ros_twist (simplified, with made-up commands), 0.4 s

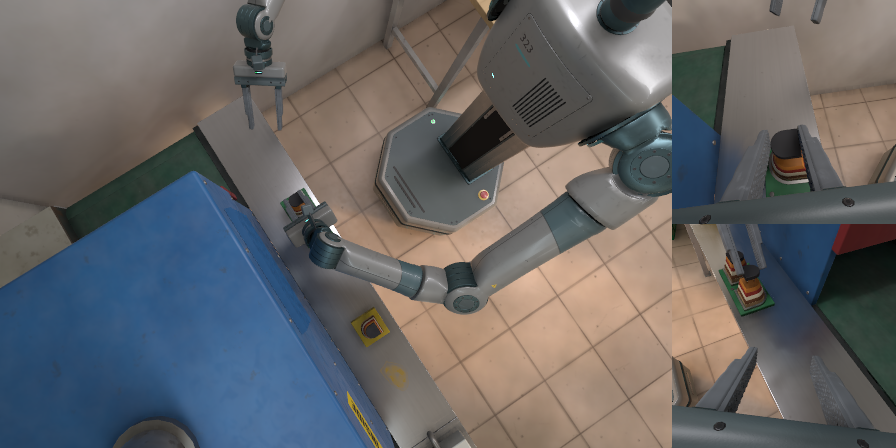R 594 -344 136, 39 56 -73, 82 -57 0, 68. L 640 -124 105, 0 -69 -72, -100 -1 0, 36. Base. Camera 640 80 1143, -6 -8 -100, -84 54 1

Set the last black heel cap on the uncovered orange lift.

right_twist: {linear: {x: 0.000, y: 0.000, z: 0.000}, angular: {x: 0.00, y: 0.00, z: 0.00}}
right_gripper: {position: 0.068}
left_twist: {linear: {x: -0.001, y: 0.004, z: -0.002}, angular: {x: 0.00, y: 0.00, z: 0.00}}
left_gripper: {position: 0.000}
cmd_vel: {linear: {x: 0.000, y: 0.000}, angular: {z: 0.000}}
